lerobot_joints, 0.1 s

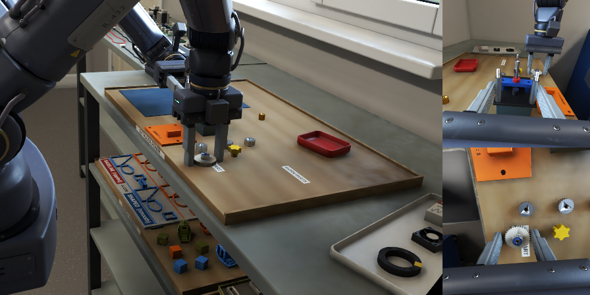R joints -1 39 25 105 -43 55 -38, 430 -84 27, 0 0 -100, 100 0 0, 47. L joints 21 52 3 86 56 80 41, 510 116 80, 0 -99 -13, -100 0 0, 65. Torso joints 410. Camera 37 -844 405, 45 80 -39, 89 -46 8
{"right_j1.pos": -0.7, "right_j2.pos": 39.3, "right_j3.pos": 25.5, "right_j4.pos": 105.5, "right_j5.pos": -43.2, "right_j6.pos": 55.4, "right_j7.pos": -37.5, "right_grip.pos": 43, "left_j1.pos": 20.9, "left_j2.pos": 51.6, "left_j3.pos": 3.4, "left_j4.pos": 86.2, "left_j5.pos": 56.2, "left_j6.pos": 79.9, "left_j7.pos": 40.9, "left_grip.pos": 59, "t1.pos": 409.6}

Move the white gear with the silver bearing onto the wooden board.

{"right_j1.pos": -0.7, "right_j2.pos": 39.8, "right_j3.pos": 25.3, "right_j4.pos": 104.8, "right_j5.pos": -43.3, "right_j6.pos": 55.5, "right_j7.pos": -37.6, "right_grip.pos": 44, "left_j1.pos": 20.6, "left_j2.pos": 51.5, "left_j3.pos": 3.2, "left_j4.pos": 86.1, "left_j5.pos": 55.9, "left_j6.pos": 79.7, "left_j7.pos": 41.2, "left_grip.pos": 50, "t1.pos": 408.9}
